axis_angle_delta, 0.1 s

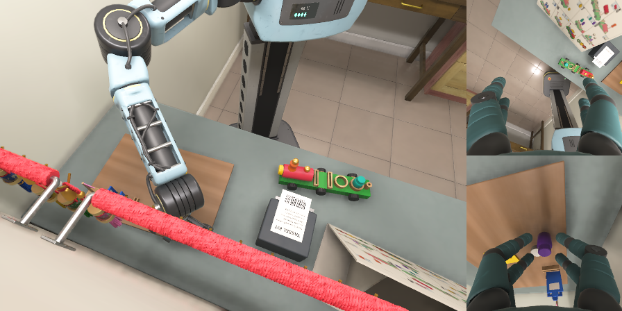R 478 -457 831, -18 -21 -96, 75 -66 1, 34, tips 18 -25 131, 19 25 131, -19 26 131, -19 -25 131. L 540 206 1261, 0 0 -100, 0 -100 0, 112, tips 19 66 131, 19 -66 131, -19 -66 131, -19 66 131. Base. Camera 694 -369 1463, -49 14 -86, 23 97 3

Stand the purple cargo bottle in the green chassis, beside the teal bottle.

right position: -1.5 -1.7 -0.9; rotation: 0.57 0.82 -0.03 0.6; gripper: 2.5; thumb: 0.0 0.3 0.0; index: 0.0 -0.4 0.0; middle: 0.0 -0.4 0.0; ring: 0.0 0.4 0.0
left position: -0.1 -0.1 0.0; rotation: 0.78 -0.62 -0.04 0.1
base: 0.0 0.0 0.0
